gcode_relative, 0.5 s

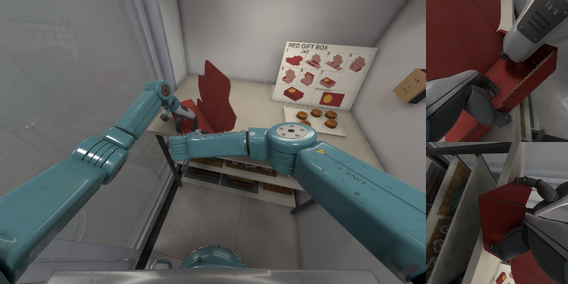R 558 -4 831, 26 -76 -60, 90 42 -14, 5, tips 17 39 122, 21 60 125, 5 59 124. L 637 128 826, -4 20 -98, -42 89 20, 53, tips 15 -14 124, 20 -84 125, 5 -79 125. Base. Head 0 50. Camera 164 0 1304, 64 0 -77, 0 -100 0

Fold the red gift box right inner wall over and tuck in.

T1 G91 G1 X29.4 Y-42.1 Z0.5 A-0.1 B0.0 C14.5 S0.0
T1 M100 (thumb) -0.9 0.2 0.4
T2 G91 G1 X-7.8 Y-27.1 Z0.6 A-0.1 B-0.3 C14.5 S51.1
